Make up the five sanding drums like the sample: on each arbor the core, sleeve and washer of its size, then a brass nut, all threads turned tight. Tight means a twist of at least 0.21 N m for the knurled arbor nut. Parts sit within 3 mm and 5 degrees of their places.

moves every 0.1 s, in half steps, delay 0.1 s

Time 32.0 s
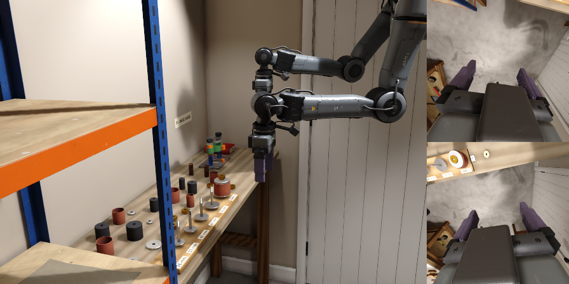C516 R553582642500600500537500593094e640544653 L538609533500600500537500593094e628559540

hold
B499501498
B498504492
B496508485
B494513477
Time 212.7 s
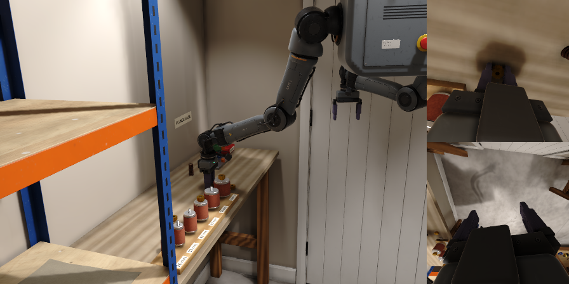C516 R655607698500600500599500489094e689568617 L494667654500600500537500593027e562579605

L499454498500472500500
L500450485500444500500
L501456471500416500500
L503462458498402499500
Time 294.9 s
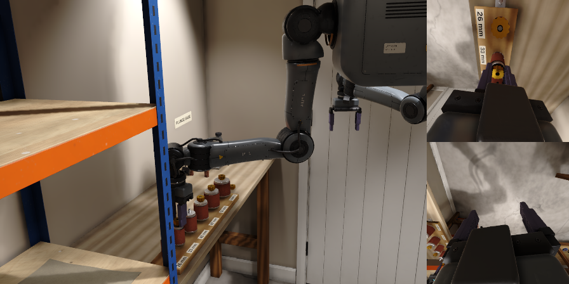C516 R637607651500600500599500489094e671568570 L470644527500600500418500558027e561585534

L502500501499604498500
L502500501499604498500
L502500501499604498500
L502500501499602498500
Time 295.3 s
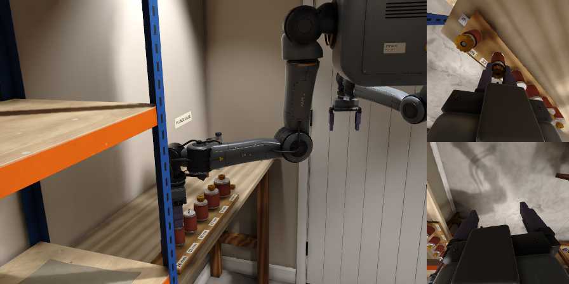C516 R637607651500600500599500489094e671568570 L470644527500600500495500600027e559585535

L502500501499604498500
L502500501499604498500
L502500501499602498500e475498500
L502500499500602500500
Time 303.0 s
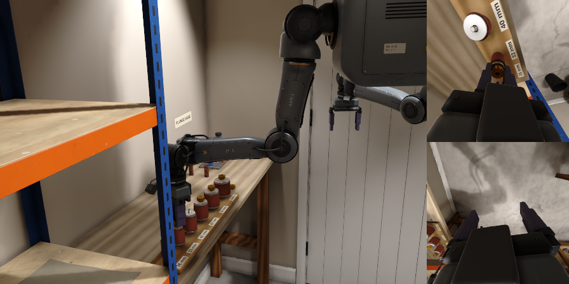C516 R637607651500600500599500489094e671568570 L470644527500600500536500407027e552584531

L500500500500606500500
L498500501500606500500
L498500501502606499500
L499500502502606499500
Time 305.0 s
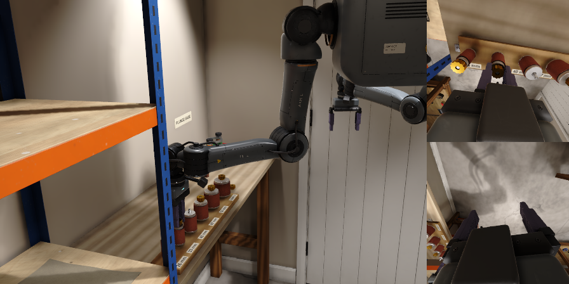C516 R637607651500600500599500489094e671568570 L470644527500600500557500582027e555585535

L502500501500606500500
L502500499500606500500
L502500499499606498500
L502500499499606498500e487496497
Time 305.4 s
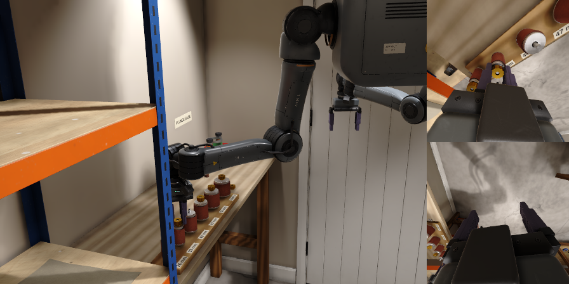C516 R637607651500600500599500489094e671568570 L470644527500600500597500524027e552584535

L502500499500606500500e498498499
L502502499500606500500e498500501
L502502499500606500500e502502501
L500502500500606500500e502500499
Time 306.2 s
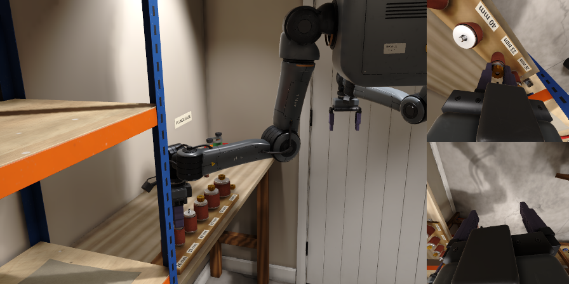C516 R637607651500600500599500489094e671568570 L470644527500600500517500402027e550584535

L500500500500564500500
hold
hold
L501500502500528500500e502500501
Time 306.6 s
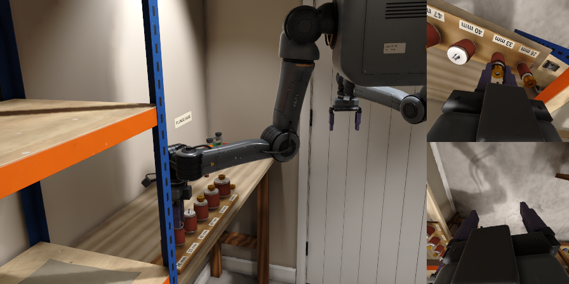C516 R637607651500600500599500489094e671568570 L470644527500600500480500402027e550584534

L501500502500550500500
L501500502500536500500
L499500502
L499500502500504500500
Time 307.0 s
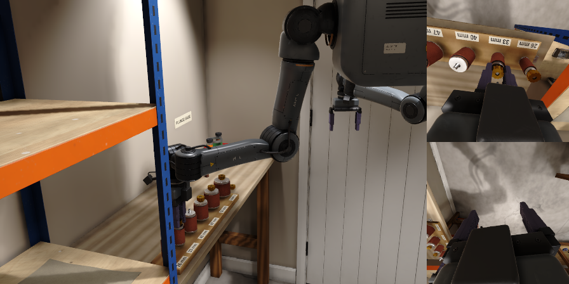C516 R637607651500600500599500489094e671568570 L471644527500600500457500410027e549584534

hold
L499500502500502500515
hold
hold
hold
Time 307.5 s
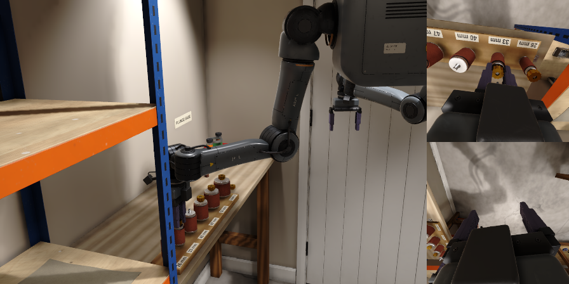C516 R637607651500600500599500489094e671568570 L470644527500600500456500410027e549584534

hold
hold
L500496500500498500500
L500482500500488500500
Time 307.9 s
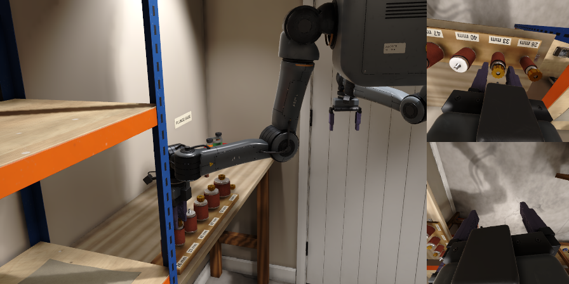C516 R637607651500600500599500489094e671568570 L470644527500600500456500410042e549584534

L502468506500478500500e505498550
L509474527500470500500e520500544
L521490548500464500500
L533498576500450500500
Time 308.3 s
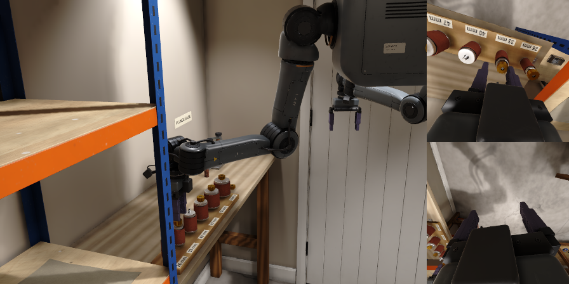C516 R637607651500600500599500489094e671568570 L472639531500600500474500404042e550584543

L539500599500436500500
L542500613500428500500
L544500612500426500500
L544500612500426500500
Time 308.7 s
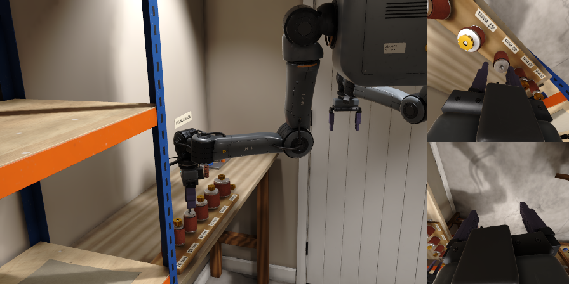C516 R637607651500600500599500489094e671568570 L480639553500600500523500403042e563585545

L544502612500426500503
L545500614500426500500
L545500614502426499500
L543500615502426499500
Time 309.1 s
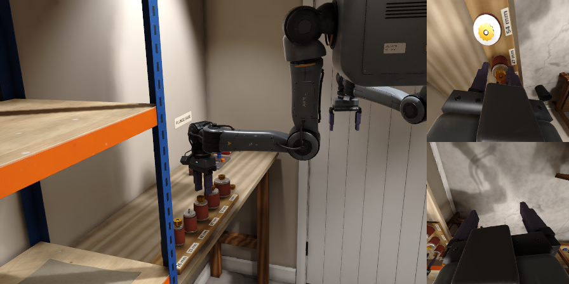C516 R637607651500600500599500489094e671568570 L491639578500600499572499430042e569585540

L543500615500428500500
L545500614500428500500
L545500614500426500500
L545498614502426501500
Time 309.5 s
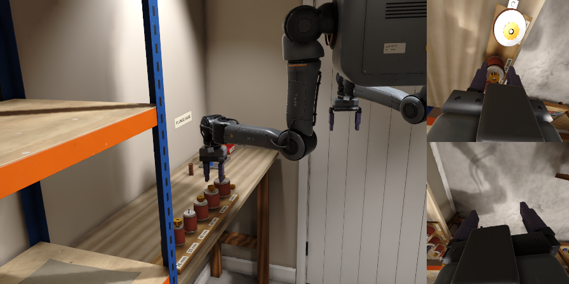C516 R637607651500600500599500489094e671568570 L501639604500600499598500480045e564585539

L545498614502426501500
L545500614500426500500
L543500615500428500500
L540506605502432499500
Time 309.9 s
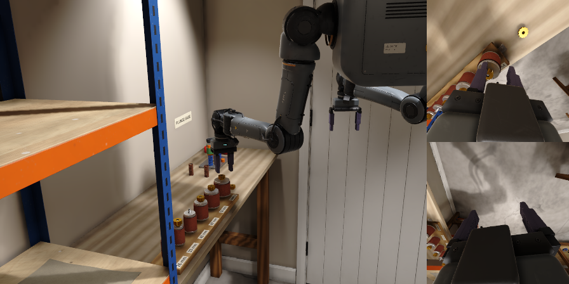C516 R637607651500600500599500489094e671568570 L511639630500600499593501536045e556584549

L537520592502440499500
L526546566502462499500
L514568538502484499500
L508570514500496500500
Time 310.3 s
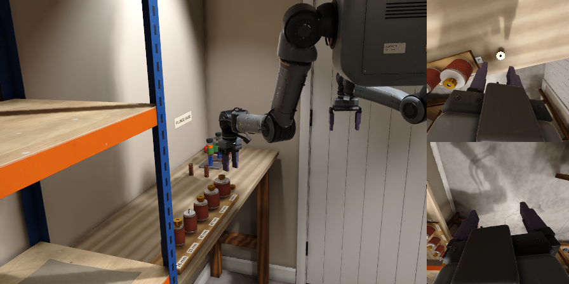C516 R637607651500600500599500489094e671568570 L517646647500600500573500568045e553579564

L503554503
L500528500
L499510498
L502502499
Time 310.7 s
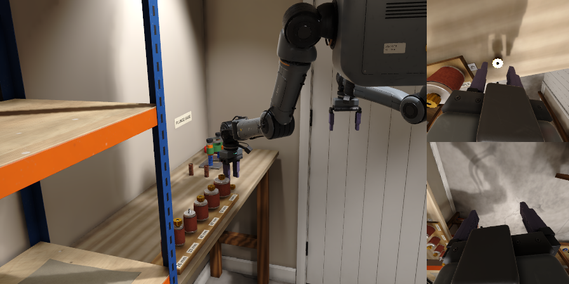C516 R637607651500600500599500489094e671568570 L518656648500600500573500568045e553577569

hold
L500504500
L499526498
L500548500
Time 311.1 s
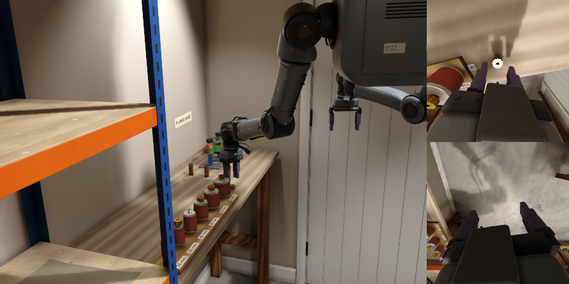C516 R637607651500600500599500489094e671568570 L518657648500600500573500568045e553577569

L502550499
L500538500
L498520501
hold
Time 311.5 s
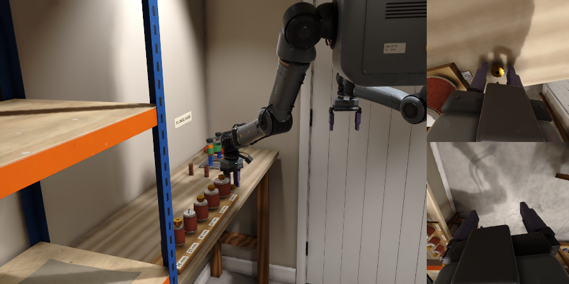C516 R637607651500600500599500489094e671568570 L518667648500600500573500568045e552575573

L500500500
L501502498500500500470
hold
hold
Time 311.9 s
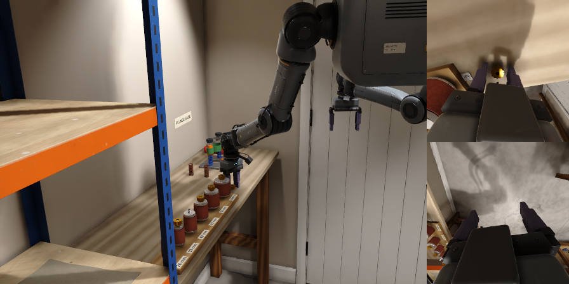C516 R637607651500600500599500489094e671568570 L518667648500600500573500568045e552575573

hold
hold
hold
hold
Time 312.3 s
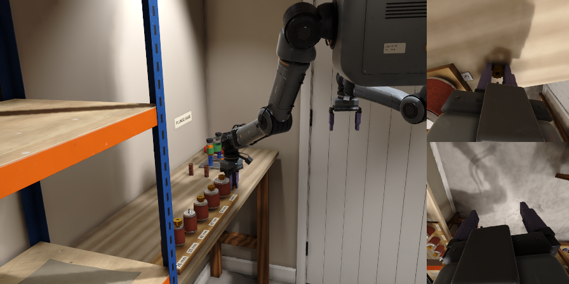C516 R637607651500600500599500489094e671568570 L518667648500600500573500568027e552575573

hold
L500472500
L500442500500498500500
L498420501500484500500
L498408501500464500500
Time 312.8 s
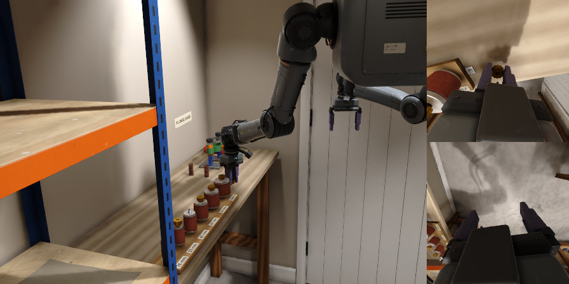C516 R637607651500600500599500489094e671568570 L518656648500600500569500572027e554577569

L498410494500440500500
L493424483498422501500
L483452459498414499500
L475474436500410500500
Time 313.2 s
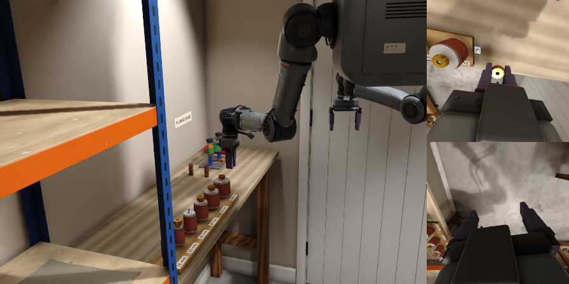C516 R637607651500600500599500489094e671568570 L517640645500600500530500595027e554579565

L470492419500406500500
L467500416498402501500
L465502416498402501500
L465500416498402501500
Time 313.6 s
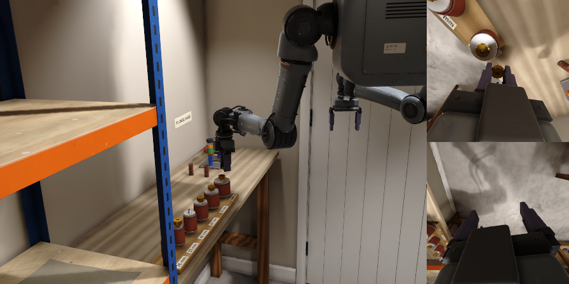C516 R637607651500600500599500489094e671568570 L510638628500600500458500591027e552582554

L465500414500402500500
L465500416500402500500
L467502416498402499500e487502450
L465502416498404499500e496502447
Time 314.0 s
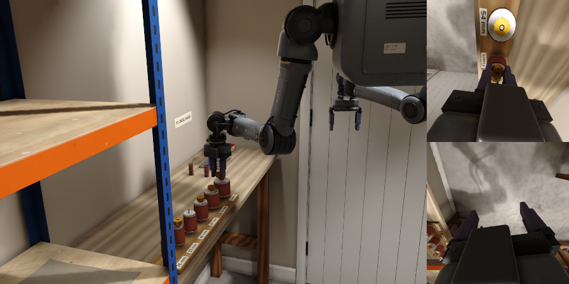C516 R637607651500600500599500489094e671568570 L502638606500600500404500527027e549584540

L465500414498404501500e507502448
L467500414500402500500e512502453
L467500414500400500500e516502459
L467500416498402501500e513500463
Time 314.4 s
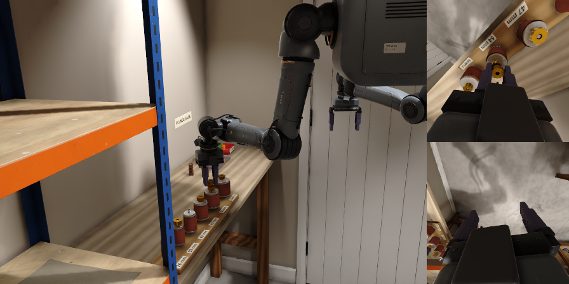C516 R637607651500600500599500489094e671568570 L495639589500600501408501462027e550584532

L467500416498402501500e515500471
L465502416498402501500e515500477
L467502416498402501500e509500481
L467500416498402501500e504500484
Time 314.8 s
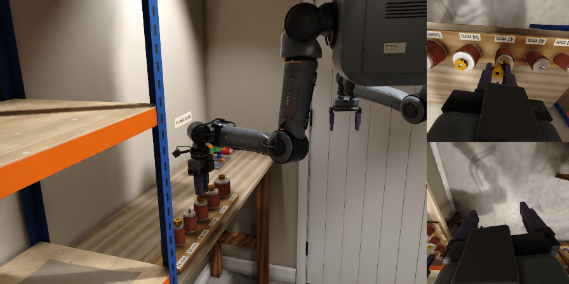C516 R637607651500600500599500489094e671568570 L487639570500600500460500408027e554584526

L467500414500402500500e499498488
L468500418500404500500e498500492
L472502433498422501500e495500495
L481502451498444501500
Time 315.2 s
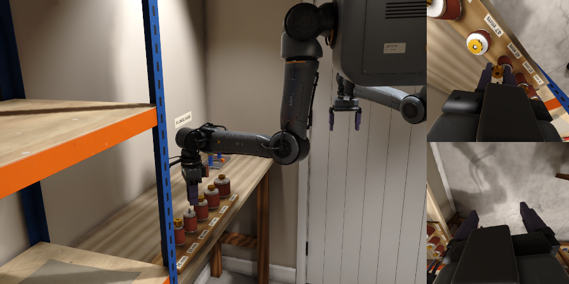C516 R637607651500600500599500489094e671568570 L480639552500600501532500405027e555584524

L489500476498472501500
L496500493500492500500
hold
hold
